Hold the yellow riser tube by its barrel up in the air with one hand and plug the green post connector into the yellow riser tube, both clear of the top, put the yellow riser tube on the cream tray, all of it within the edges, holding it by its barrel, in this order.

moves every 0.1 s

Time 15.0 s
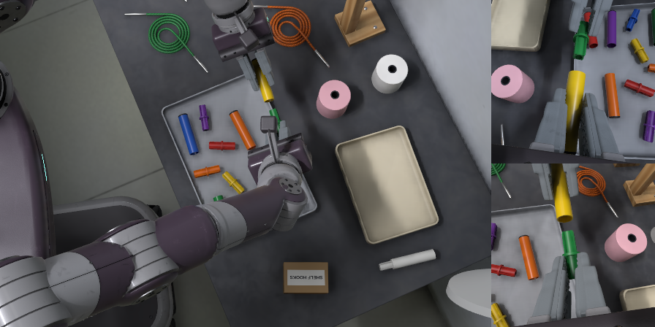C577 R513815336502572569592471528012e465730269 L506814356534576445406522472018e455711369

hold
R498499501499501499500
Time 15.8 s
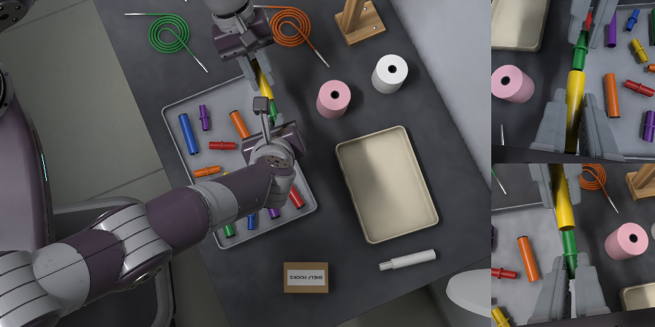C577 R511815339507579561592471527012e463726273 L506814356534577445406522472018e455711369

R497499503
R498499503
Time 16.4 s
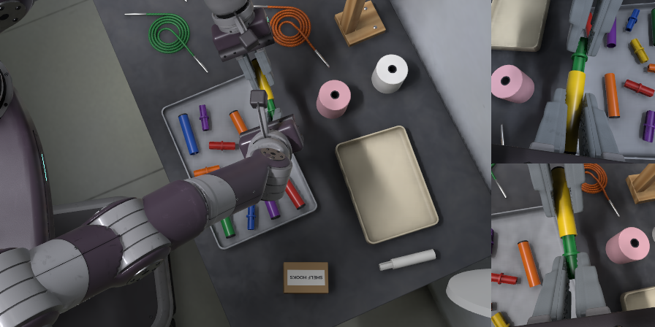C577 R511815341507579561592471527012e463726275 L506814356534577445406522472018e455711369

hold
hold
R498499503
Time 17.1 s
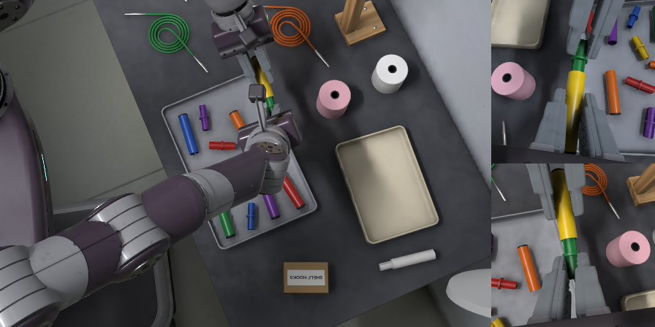C577 R510815344508579560592471527012e462725276 L506814358534577447407522472018e454711369

R494499512
R494499511
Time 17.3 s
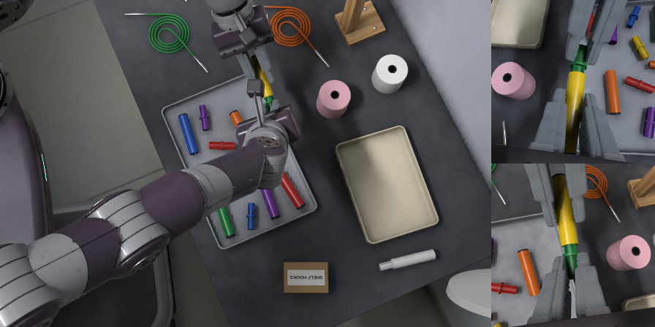C577 R510815346508579560592471527012e462726277 L506814358534577447407522472018e454711369

R495499509
R495498510
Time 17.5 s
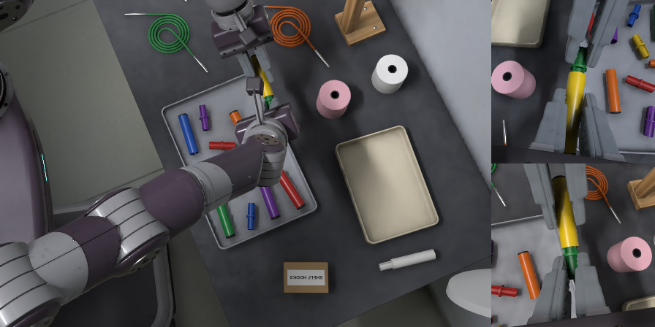C577 R509815347508579560592471527012e462726278 L506814358534577447407522472018e454710369

R495499509
hold
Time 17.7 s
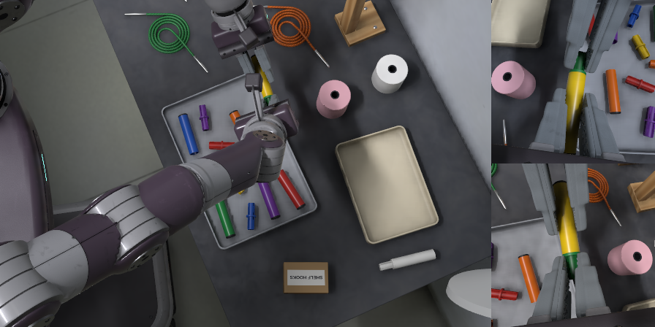C577 R509815348508579560592470527012e462726278 L506814358534578447407522472018e454710369

hold
R498499501
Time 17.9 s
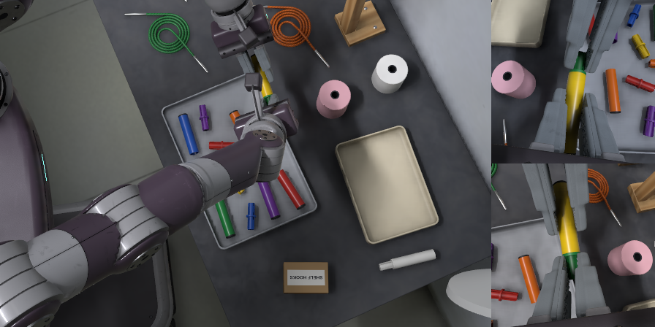C577 R509815348508579560592470527012e462726278 L506814358534578447407522472018e454710369

R499500497
R500500495
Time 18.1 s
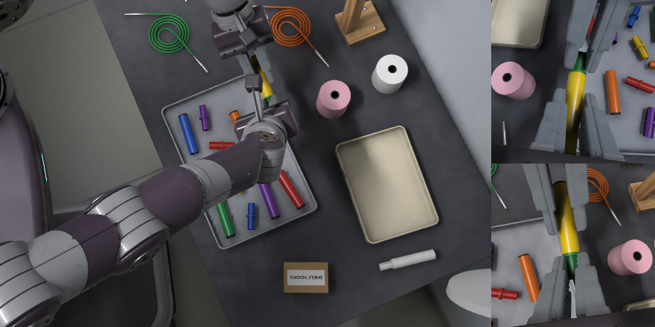C577 R509815347507579561592471527012e462726278 L506814357534577447407522472018e454711369

R500500493
R500499495
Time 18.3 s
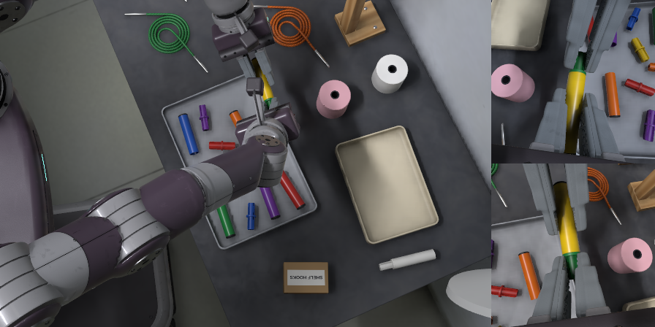C577 R509815346507579561592471527012e462726277 L506814356534577446406522472018e455711369

hold
hold
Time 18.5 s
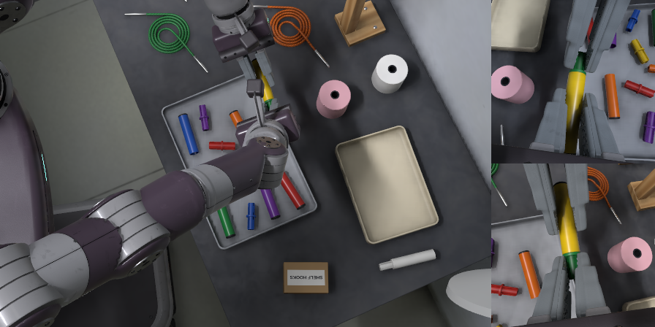C577 R509815346507579561592471528012e462726277 L506814356534577446407522472018e455711369

R499499498500500500510
hold
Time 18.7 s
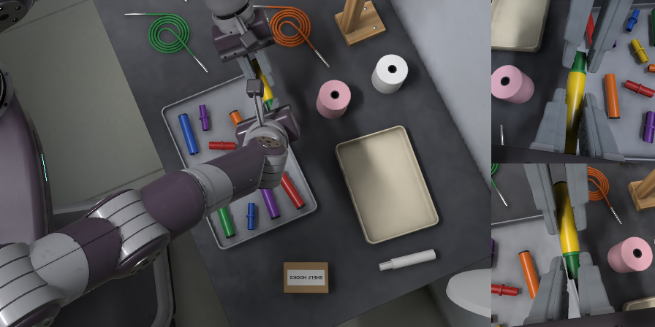C577 R509815346507579561592471528022e462726277 L506814356534577446407522472018e455711369

hold
hold
R499498498
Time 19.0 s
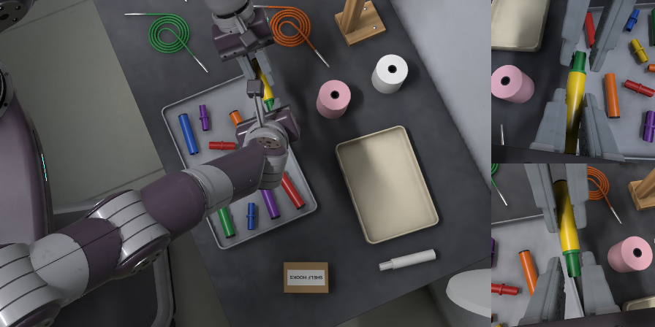C577 R509815345507579561592471528022e462726277 L506814356534576445406522472018e455711369

R499495495
R498491490 L500499498
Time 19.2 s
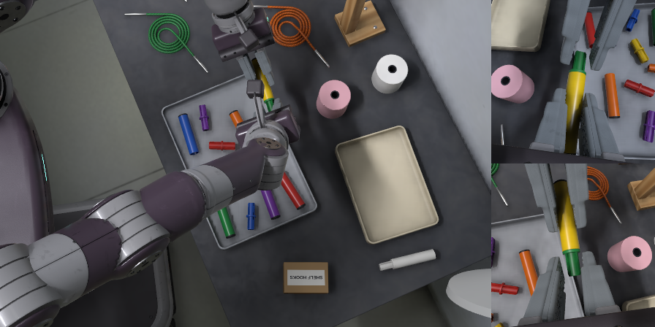C577 R509815345507579561592471528022e462725277 L506814356534577445406522472018e455711369

R498488480 L504500495
R500486469500500500503 L510501491500498500500
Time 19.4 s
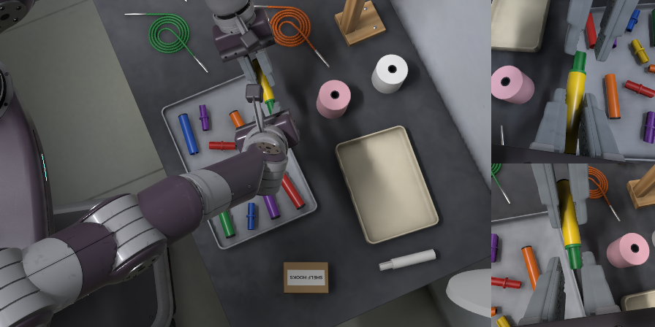C577 R509813343507579561592471527022e461722274 L506814356534576445406522472018e455711368

R502489457 L519502485499494501500
R504493448500500500511 L525504480498490501500
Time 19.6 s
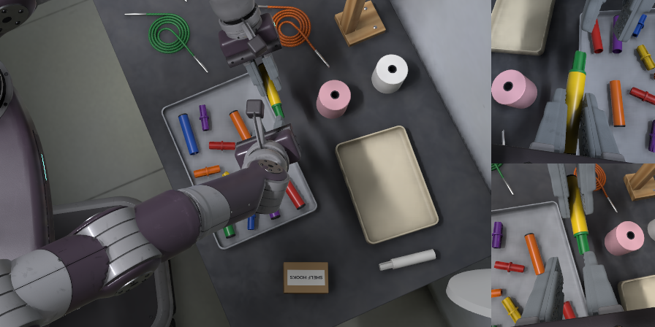C577 R509810336507579561592470527025e461719269 L509815354535577446407521470018e457712366

R505497444 L530505477497486502500
R505499445499499500507 L532506476497483502500
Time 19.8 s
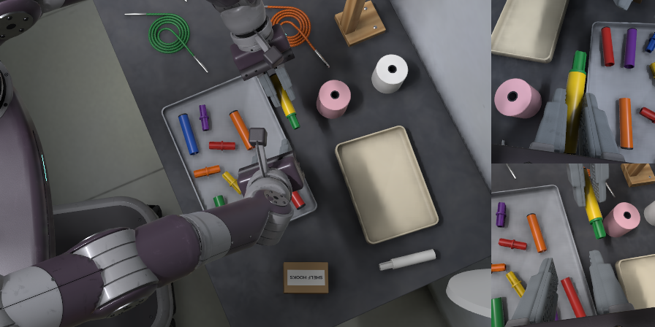C577 R511809322508578562592470527036e460717263 L517817349539576448410519460018e460714363

R505501451 L532506476497481502500
R504501459 L532507477497480502500
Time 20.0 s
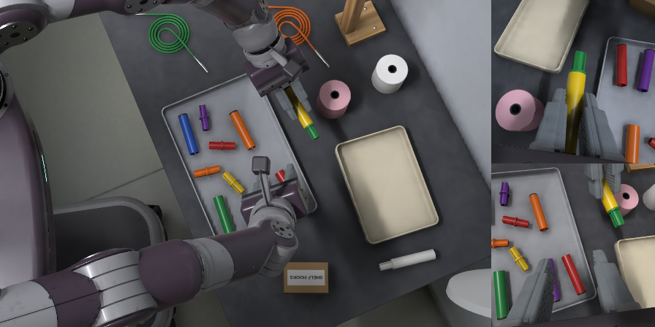C577 R512809312507579561591470528043e461716258 L524818344544576452416516448018e462716358

R502501471 L532507477496480502500
R501500481 L532507477496481502500
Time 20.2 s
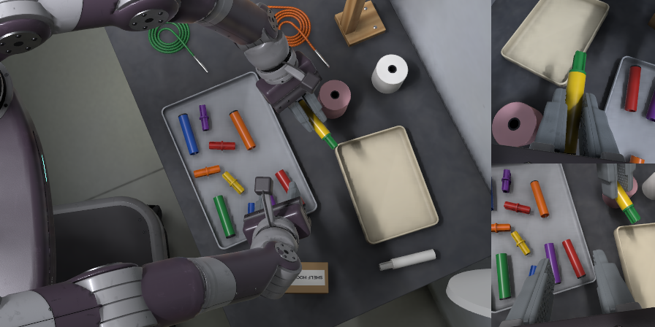C577 R513809305507579561591470528043e461715254 L531820339549576456424512437018e465719353

R500500491 L532508478497481503500
R500500496500500500503 L532509478497480503500
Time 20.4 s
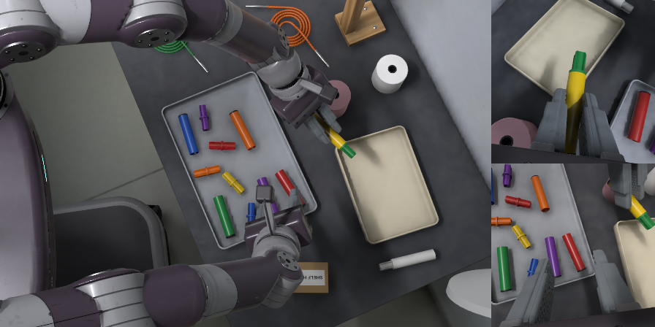C577 R513809303507579561591470528043e461715253 L538822334552576461432509427018e467722349

L531509478497480502500
L531510477496481502500
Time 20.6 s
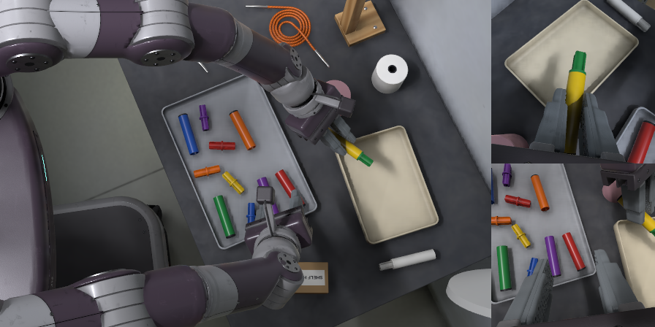C577 R513809303507579561591470528046e462715253 L544824330555576467443506418018e470725343

L531512477496481502500
L531514478497482502500
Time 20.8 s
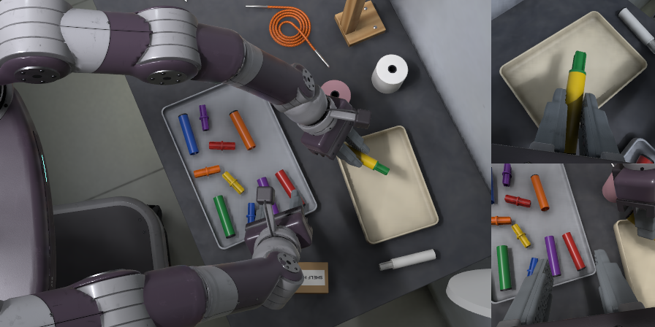C577 R513809303507579561591470528046e462715253 L551827325558577472454502411018e472730338

L528517480498487501500
L524519482499492500500
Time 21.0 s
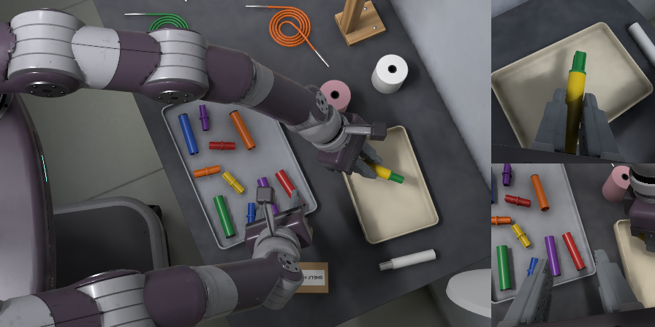C577 R513809303507579561591470528046e462715253 L557831321559577477463500407018e475736334

L516517488
L508513494
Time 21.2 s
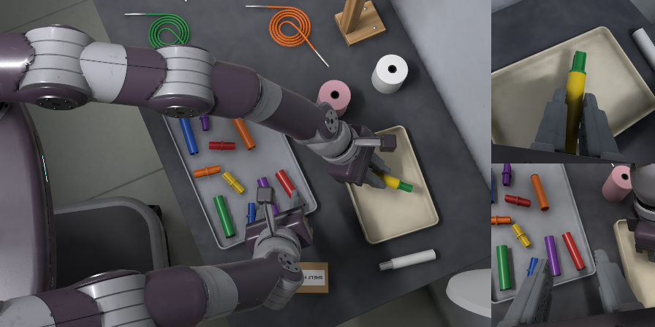C577 R513809303507579561591470528046e462715253 L561835318559578478466500406018e476742332

L503506498
hold
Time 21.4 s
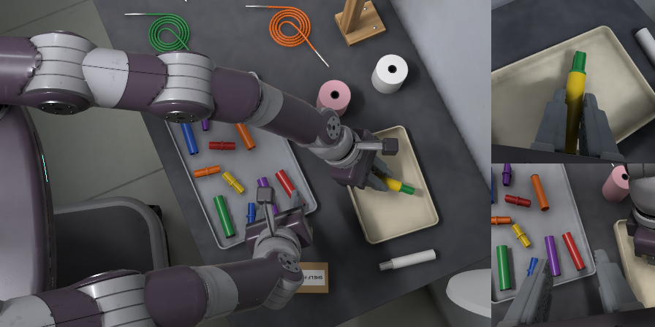C577 R513809303507579561591470528046e462715253 L562837317560577478466500406018e476745331

hold
hold
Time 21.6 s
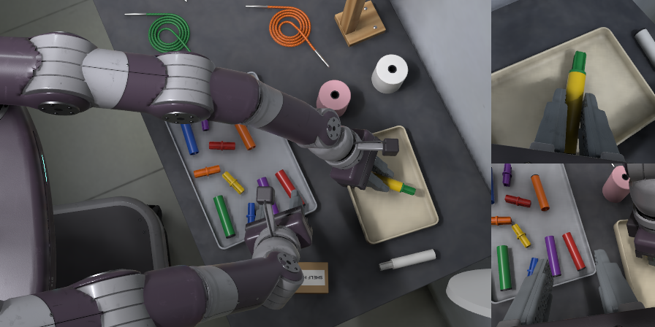C577 R513809303507579561591470528046e462715253 L562837317560577479466500406018e476745331

hold
hold
R499499501 L497499501
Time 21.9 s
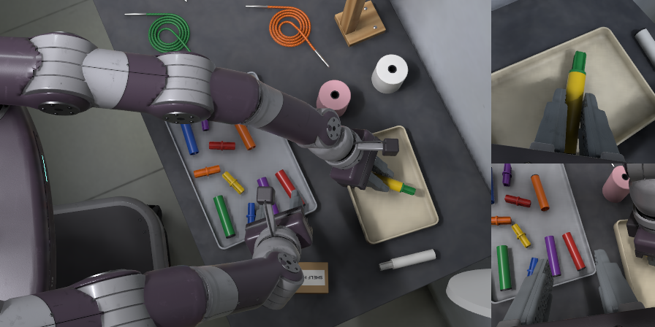C577 R513809303507579561591470528046e462715253 L562837317560577478466500406018e476745331

hold
L497499501
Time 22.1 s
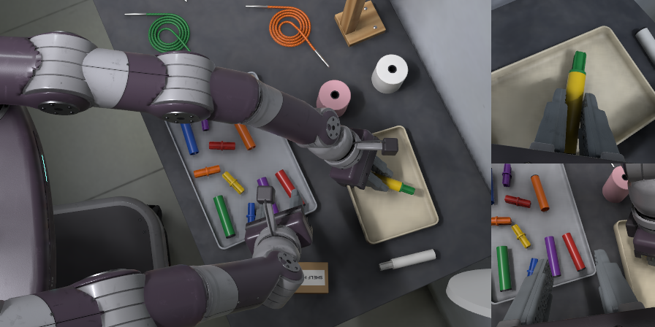C577 R513809303507579561591470528046e462715253 L562837318560577478466500406018e476745331

hold
hold
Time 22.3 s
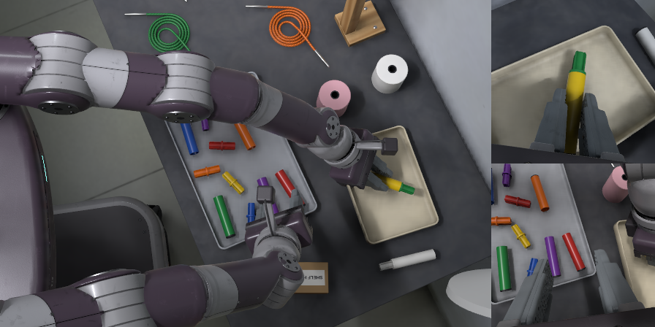C577 R513809303507579561591470528046e462715253 L562837318560577479466500406018e476745331

hold
L499502501500499500500
L500506501
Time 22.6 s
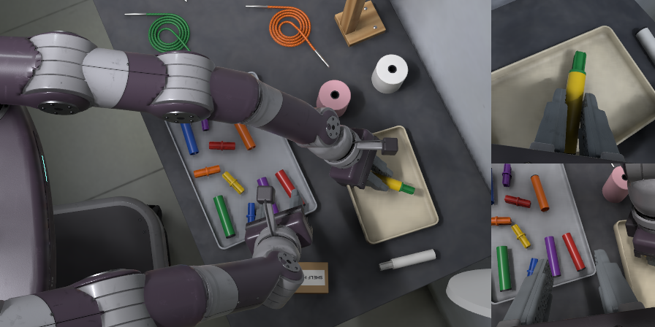C577 R513809303507579561591470528046e462715253 L562837318560577479466500406018e476746331

L500507501500498500500
L500505501500497500500
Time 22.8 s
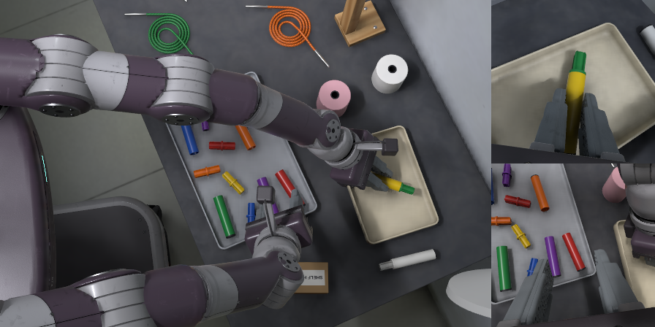C577 R513809303507579561591470528046e462715253 L562839318560577479467500406018e476748331

L499502501
hold
